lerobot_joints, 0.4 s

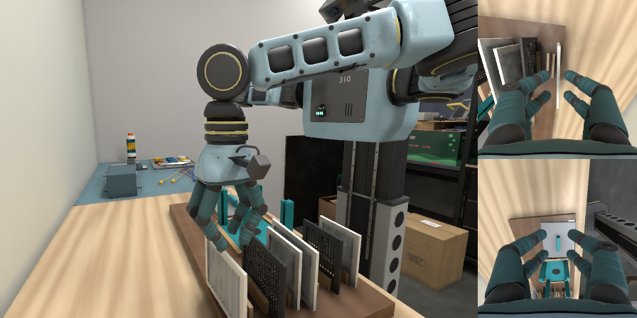R joints 100 84 -91 132 -83 96 58, 352 -300 1088, 0 1 -100, -98 18 1, 30, tips 19 -23 131, 19 23 131, -19 23 131, -19 -23 131. L joints 98 29 -111 64 -76 78 32, 590 205 1007, 0 0 -100, 100 -1 0, 20, tips 19 18 131, 19 -18 131, -19 -18 131, -19 18 131. Torso joints 775. Base. Camera 743 501 1174, -49 -85 -17, -87 50 0
{"right_j1.pos": 100.1, "right_j2.pos": 84.0, "right_j3.pos": -90.7, "right_j4.pos": 131.6, "right_j5.pos": -82.8, "right_j6.pos": 96.1, "right_j7.pos": 58.3, "right_grip.pos": 27, "right_thumb_x.pos": 18.6, "right_thumb_y.pos": -23.1, "right_thumb_z.pos": 131.3, "right_index_x.pos": 18.6, "right_index_y.pos": 22.9, "right_index_z.pos": 131.2, "right_middle_x.pos": -18.6, "right_middle_y.pos": 22.9, "right_middle_z.pos": 131.2, "right_ring_x.pos": -18.6, "right_ring_y.pos": -22.8, "right_ring_z.pos": 131.4, "left_j1.pos": 97.8, "left_j2.pos": 28.6, "left_j3.pos": -111.0, "left_j4.pos": 64.3, "left_j5.pos": -76.2, "left_j6.pos": 77.6, "left_j7.pos": 32.2, "left_grip.pos": 17, "left_thumb_x.pos": 18.6, "left_thumb_y.pos": 17.8, "left_thumb_z.pos": 131.0, "left_index_x.pos": 18.6, "left_index_y.pos": -17.9, "left_index_z.pos": 130.9, "left_middle_x.pos": -18.6, "left_middle_y.pos": -17.9, "left_middle_z.pos": 130.9, "left_ring_x.pos": -18.6, "left_ring_y.pos": 18.2, "left_ring_z.pos": 131.1, "t1.pos": 775.0, "forward.pos": 0.0, "left.pos": 0.0, "turn_left.pos": 0.0}

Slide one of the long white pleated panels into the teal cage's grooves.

{"right_j1.pos": 100.1, "right_j2.pos": 84.0, "right_j3.pos": -90.7, "right_j4.pos": 131.6, "right_j5.pos": -82.8, "right_j6.pos": 96.1, "right_j7.pos": 58.3, "right_grip.pos": 27, "right_thumb_x.pos": 18.6, "right_thumb_y.pos": -22.5, "right_thumb_z.pos": 131.2, "right_index_x.pos": 18.6, "right_index_y.pos": 23.3, "right_index_z.pos": 131.4, "right_middle_x.pos": -18.6, "right_middle_y.pos": 23.4, "right_middle_z.pos": 131.4, "right_ring_x.pos": -18.6, "right_ring_y.pos": -23.2, "right_ring_z.pos": 131.5, "left_j1.pos": 94.4, "left_j2.pos": 27.4, "left_j3.pos": -111.5, "left_j4.pos": 62.2, "left_j5.pos": -77.2, "left_j6.pos": 74.7, "left_j7.pos": 31.1, "left_grip.pos": 18, "left_thumb_x.pos": 18.6, "left_thumb_y.pos": 18.0, "left_thumb_z.pos": 131.1, "left_index_x.pos": 18.6, "left_index_y.pos": -18.5, "left_index_z.pos": 131.1, "left_middle_x.pos": -18.6, "left_middle_y.pos": -18.5, "left_middle_z.pos": 131.1, "left_ring_x.pos": -18.6, "left_ring_y.pos": 18.5, "left_ring_z.pos": 131.1, "t1.pos": 775.0, "forward.pos": -0.1, "left.pos": 0.1, "turn_left.pos": 0.0}
